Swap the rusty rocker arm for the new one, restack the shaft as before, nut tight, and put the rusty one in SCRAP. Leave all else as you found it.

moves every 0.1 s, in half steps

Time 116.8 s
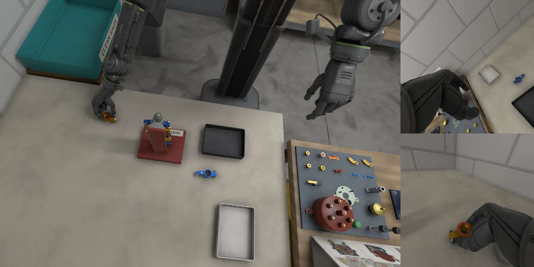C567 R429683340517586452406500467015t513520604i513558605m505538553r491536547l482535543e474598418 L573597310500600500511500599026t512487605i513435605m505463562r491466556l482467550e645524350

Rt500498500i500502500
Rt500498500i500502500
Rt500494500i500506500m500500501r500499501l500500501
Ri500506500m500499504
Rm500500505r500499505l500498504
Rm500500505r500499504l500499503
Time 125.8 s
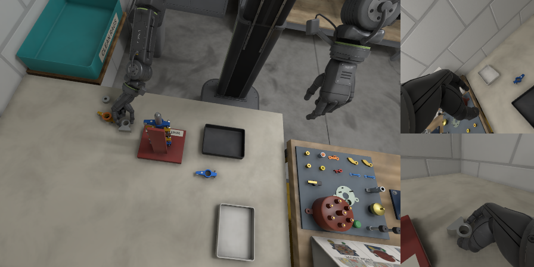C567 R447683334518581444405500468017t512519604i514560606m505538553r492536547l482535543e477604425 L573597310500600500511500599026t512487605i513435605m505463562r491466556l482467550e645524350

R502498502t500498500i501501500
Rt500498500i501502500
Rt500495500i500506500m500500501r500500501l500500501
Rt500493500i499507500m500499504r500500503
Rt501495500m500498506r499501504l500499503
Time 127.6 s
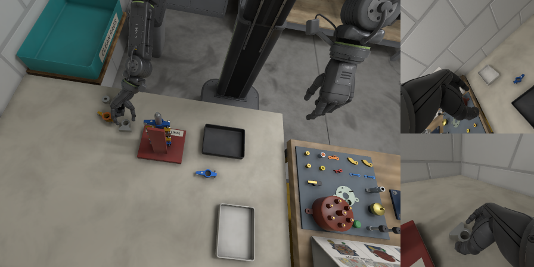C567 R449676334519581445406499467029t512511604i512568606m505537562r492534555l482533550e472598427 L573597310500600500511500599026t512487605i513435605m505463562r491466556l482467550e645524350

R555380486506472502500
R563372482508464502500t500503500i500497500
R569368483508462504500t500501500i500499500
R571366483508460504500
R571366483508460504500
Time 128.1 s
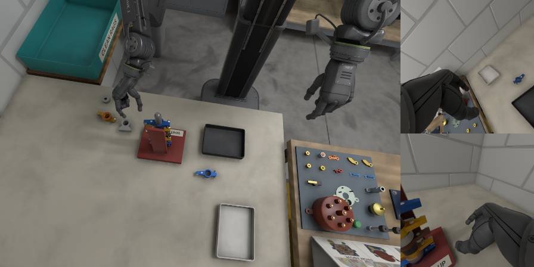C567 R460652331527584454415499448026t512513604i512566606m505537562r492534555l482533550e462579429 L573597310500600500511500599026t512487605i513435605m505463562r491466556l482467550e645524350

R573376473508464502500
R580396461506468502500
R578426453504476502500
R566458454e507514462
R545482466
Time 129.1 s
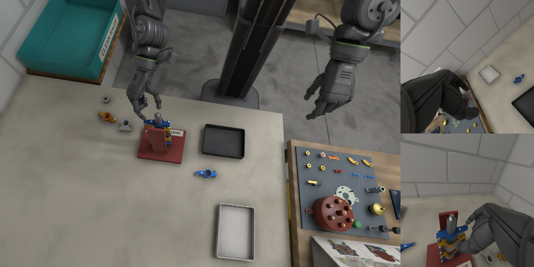C567 R478633320534587464427500431026t512513604i512566606m505537562r492534555l482533550e461574423 L573597310500600500511500599026t512487605i513435605m505463562r491466556l482467550e645524350

hold
hold
R512502492500498500500
R523506481
R531514473
R533520471
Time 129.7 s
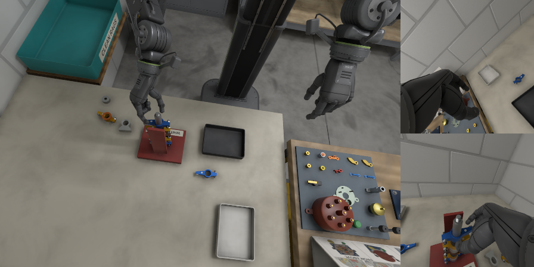C567 R480634318535587464428500431026t512513604i512566606m505537562r492534555l482533550e462577421 L573597310500600500511500599026t512487605i513435605m505463562r491466556l482467550e645524350

R527526479
R516526489500500500500
R508520498
R504510502
hold
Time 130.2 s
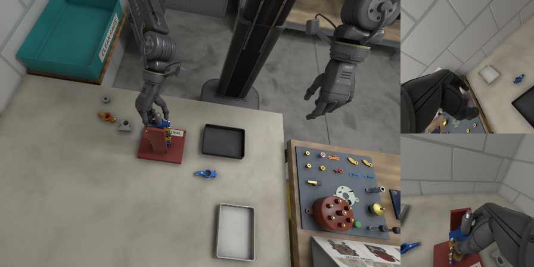C567 R483638315535587464428500431026t512513604i512566606m505537562r492534555l482533550e464581418 L573597310500600500511500599026t512487605i513435605m505463562r491466556l482467550e645524350

Rt500502500i500496500
Rt500508500i500491500
Rt500512500i500487500
Rt500511500i500493500
Rt500506500i500495499
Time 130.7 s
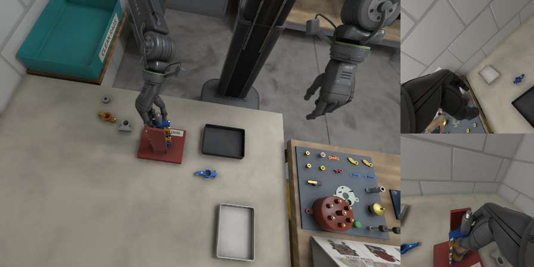C567 R483638315535587464428500431014t512521605i512558606m505537562r492534555l482533550e464581418 L573597310500600500511500599026t512487605i513435605m505463562r491466556l482467550e645524350

Rt500503499i501492498
Rt501508497i502486496m500500497r500500498l500500498
Rt502513496i503483495
R502496502r500500497l501500498
R504484502t501515496i502483495m500500497l501501498
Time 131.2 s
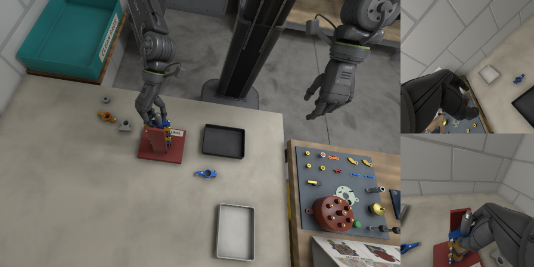C567 R483639315535587464428500431013t513520604i513556605m506537559r492534553l482533548e464581418 L573597310500600500511500599026t512487605i513435605m505463562r491466556l482467550e645524350

R504470502i502484495r500500498
R504450502m500500497r500500498l500500498
R502434502m500500497r500500498l500500498
R502420502
R502412502m500500498r500500498l500500498
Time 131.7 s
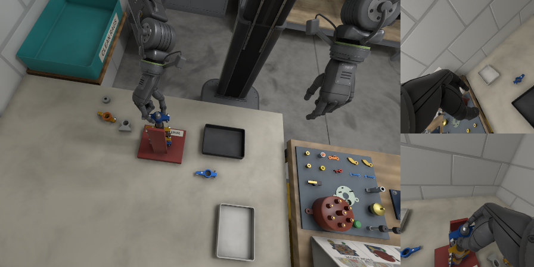C567 R483628315535587464428500431013t512521604i512556605m506537555r492534550l482534545e463577419 L573597310500600500511500599026t512487605i513435605m505463562r491466556l482467550e645524350

R502424502
R502440502t502515496m500501498r500501498l500501498
R504464502
hold
hold
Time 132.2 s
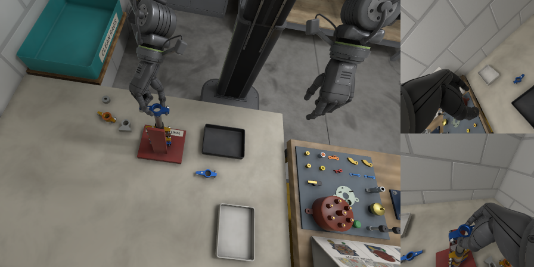C567 R483618315535587464428500431014t512521604i512556605m506538553r492535548l482535543e461573419 L573597310500600500511500599026t512487605i513435605m505463562r491466556l482467550e645524350

Rr499501499
R502498504
hold
R510498510
R523498521
R545502540
R566508560
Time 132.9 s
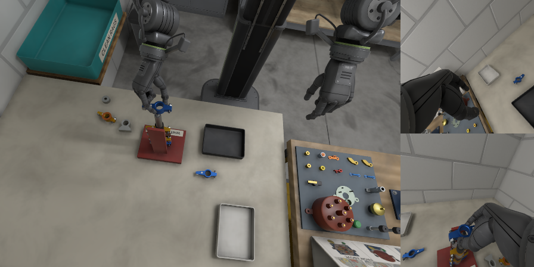C567 R486619317535587464428500431014t512521604i512556605m506538553r491536547l482535543e461572421 L573597310500600500511500599026t512487605i513435605m505463562r491466556l482467550e645524350

R581524575500502500500
R587546581
R583570575500502500500
R574592565e512542506
R564606554500502498500e518554501
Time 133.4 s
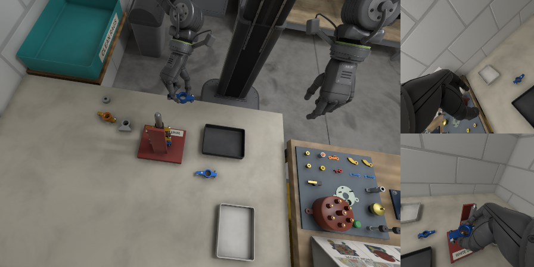C567 R501628332534587463427500432014t512521604i512556605m506538553r491536547l482535543e461576425 L573597310500600500511500599026t512487605i513435605m505463562r491466556l482467550e645524350

R558616550
R554618548500502500500
R554620548500502500500
R554620548
R554620546500502500500
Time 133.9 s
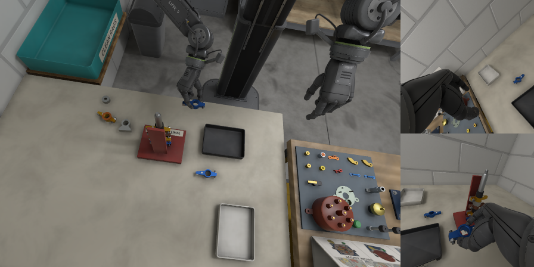C567 R511650340534586463426500433014t512521604i512556605m506538553r491536547l482535543e467589426 L573597310500600500511500599026t512487605i513435605m505463562r491466556l482467550e645524350

R550620544e550576508
R547620540e552574508
R539612533500502500500e550564504
R527598523
R515576515
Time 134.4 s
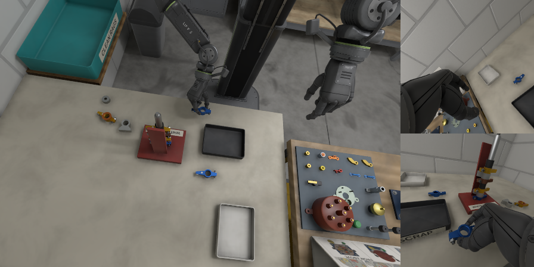C567 R520676348534586462425500433014t512521604i512556605m506538553r491536547l482535543e477604428 L573597310500600500511500599026t512487605i513435605m505463562r491466556l482467550e645524350

R506554508
R502534504t501508498i501492498
Rt501500500i500499500
R502506500t500499500i500501500
Rt500499500i500502500
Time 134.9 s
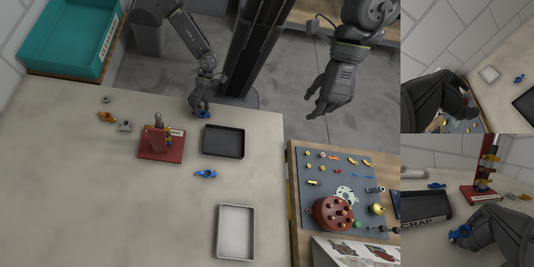C567 R521683348534586462425500434015t513519604i512557606m506538553r491536547l482535543e480607428 L573597310500600500511500599026t512487605i513435605m505463562r491466556l482467550e645524350

Rt500498500i500502500
Rt500498500i500503500
Rt500493500i500508500m500499503r500500501l500500502
Rt500495500m500499506r500498505l500499503
Rt500497500m500498506l500498505
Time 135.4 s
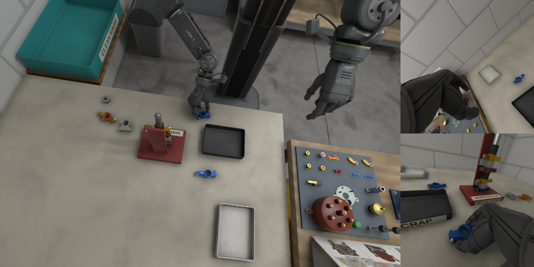C567 R521684348534586463425500434025t513513604i512565606m506537557r491534550l482534545e480607428 L573597310500600500511500599026t512487605i513435605m505463562r491466556l482467550e645524350

Ri500501499m500500505r500499503
Rm500500504r500500502l500500502
Rr500500502l501500501
Rl501500501
Rr500500502l500500501
Rr500500502l500500502
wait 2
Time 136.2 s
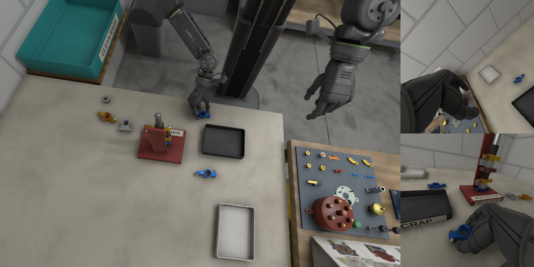C567 R521684348534586463425500434025t512513604i512566605m506536562r491534555l482533550e480607428 L573597310500600500511500599026t512487605i513435605m505463562r491466556l482467550e645524350

R502480502
R498460500500502502500
R484438493
R465428485500500502500
R439422476e448436492
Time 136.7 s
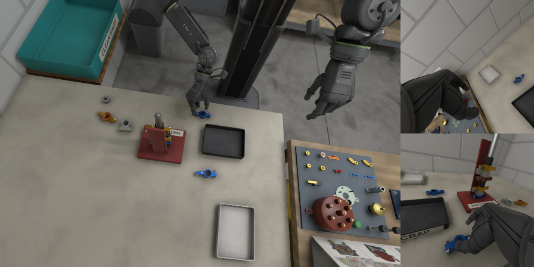C567 R518675347533587462425500434025t513513604i512566605m506536562r491534555l482533550e477604428 L573597310500600500511500599026t512487605i513435605m505463562r491466556l482467550e645524350

R419420469e444424490
R407418463500498500500
R403418460t500501500i500499500
R401418460500498500500
R401418462
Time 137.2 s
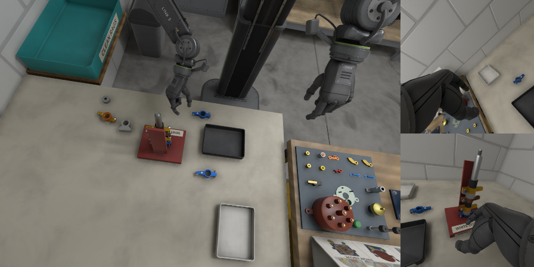C567 R499659339533587463426500433024t513514604i512565605m506536562r491534555l482533550e466588427 L573597310500600500511500599026t512487605i513435605m505463562r491466556l482467550e645524350

R401418460498496500500
R401418462
R401416460
R405418458500498502500
R430428447
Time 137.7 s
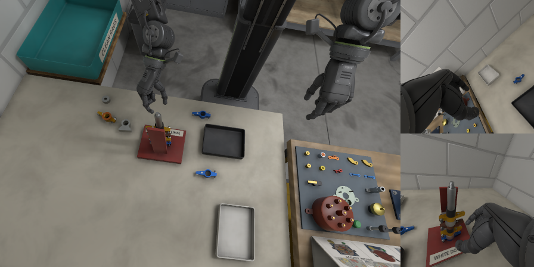C567 R479643331534587464427500432024t513514604i512565605m506536562r491534555l482533550e460574428 L573597310500600500511500599026t512487605i513435605m505463562r491466556l482467550e645524350

R460444438
R492466442
R512484454
R517496473
R515498487
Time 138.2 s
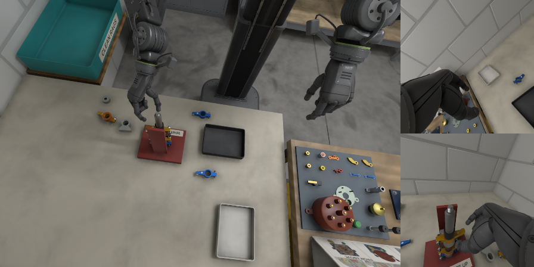C567 R477638321534587464427500431024t513514604i512565605m506536562r491534555l482533550e461575423 L573597310500600500511500599026t512487605i513435605m505463562r491466556l482467550e645524350

hold
hold
hold
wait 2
R512504490500498498500
R523512481
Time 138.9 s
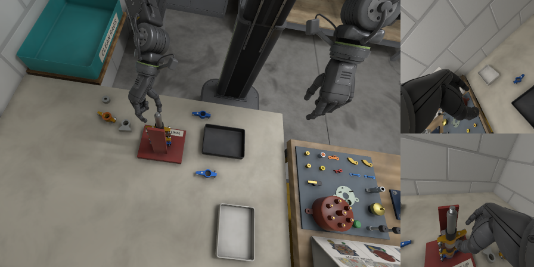C567 R478638320534587464427500431024t513514604i512565605m506536562r491534555l482533550e462576422 L573597310500600500511500599026t512487605i513435605m505463562r491466556l482467550e645524350

R531520471e515528467
R533526469
R525528477
R516528489
hold
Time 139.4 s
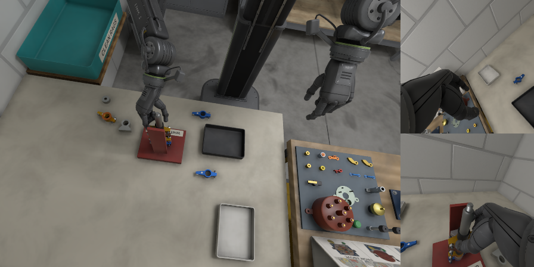C567 R483643315535587464428500431024t513514604i512565605m506536562r491534555l482533550e465581416 L573597310500600500511500599026t512487605i513435605m505463562r491466556l482467550e645524350

R504510502
hold
Rt500502500i500498500
Rt500508500i500492500
Rt500512500i500489500
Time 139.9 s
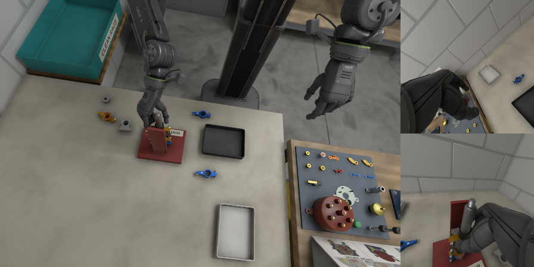C567 R483645315535587464428500431021t513516604i512562605m506536562r491534555l482533550e465582416 L573597310500600500511500599026t512487605i513435605m505463562r491466556l482467550e645524350

Rt500511500i501489500
Rt500501500i501498500
Rt500504498i501495498m500500499r500500499l501500499
Rt501510497i502489497m500500497r500500497l501500498
Rt502514496i502487496
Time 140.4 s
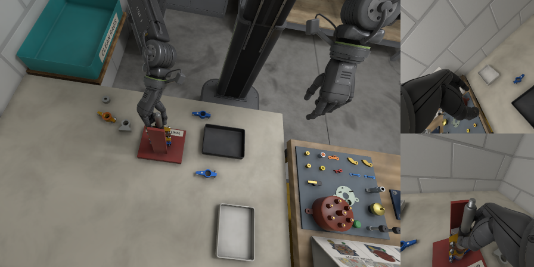C567 R483645315535587464428500431011t512522604i513556605m506536561r491534554l482533549e465582416 L573597310500600500511500599026t512487605i513435605m505463562r491466556l482467550e645524350

R502494502m500500497l501500498
R502482502t501514496i501487496m500500497r500500498l500500498
R502464502r500500498
R502436502t502514496m500500497r500500498l500500498
R502412502
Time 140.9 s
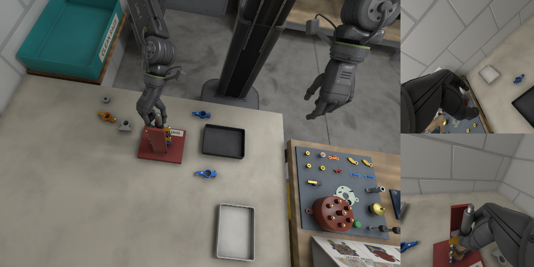C567 R483640315535587464428500431011t513523604i513555605m506536556r492534551l482533546e464580417 L573597310500600500511500599026t512487605i513435605m505463562r491466556l482467550e645524350

R502394502m500500497r500500498l501501498
R502390502
R502404502
R502424502m500501499r500501498l500500498
R502454502
